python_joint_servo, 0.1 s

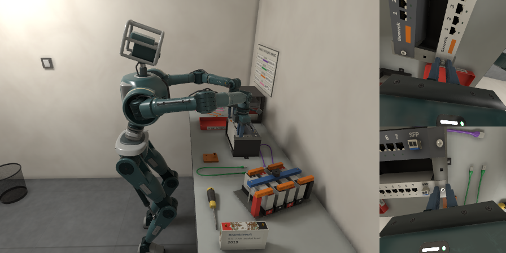R joints 106 24 -111 77 -73 79 38, 541 -132 139, 0 0 -100, 18 -98 0, 16. L joints 91 23 -87 76 -90 93 -34, 538 105 139, 0 0 -100, -100 -5 0, 16. Torso joints 392. Base. Camera 250 -1205 712, 2 90 -44, 100 -2 0
right.servo_j([1.842, 0.427, -1.944, 1.348, -1.266, 1.386, 0.666])
right.gripper.move(0.016)
left.servo_j([1.583, 0.402, -1.524, 1.329, -1.571, 1.628, -0.594])
left.gripper.move(0.016)
torso.move(0.392)
base.move(0.000, 0.000, 0.000)

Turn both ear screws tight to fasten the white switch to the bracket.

right.servo_j([1.823, 0.434, -1.910, 1.352, -1.294, 1.404, 0.179])
left.servo_j([1.600, 0.400, -1.544, 1.324, -1.550, 1.621, -0.105])
torso.move(0.390)
